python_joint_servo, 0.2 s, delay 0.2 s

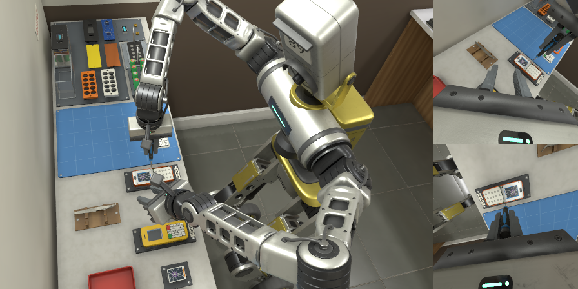R joints 126 25 -130 106 -62 63 159, 416 -113 116, 0 0 -100, 99 -12 0, 16. L joints 121 41 -132 118 -92 12 -163, 461 42 139, 37 -67 -64, -88 -48 0, 34. Torso joints 349. Base. Camera 572 534 1006, -30 -54 -78, -93 34 12
right.servo_j([2.195, 0.441, -2.266, 1.854, -1.078, 1.091, 2.778])
right.gripper.move(0.016)
left.servo_j([2.103, 0.713, -2.307, 2.053, -1.614, 0.215, -2.846])
left.gripper.move(0.034)
torso.move(0.349)
base.move(0.000, 0.000, 0.000)

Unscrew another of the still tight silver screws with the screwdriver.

right.servo_j([2.196, 0.438, -2.274, 1.855, -1.077, 1.083, 2.826])
right.gripper.move(0.000)
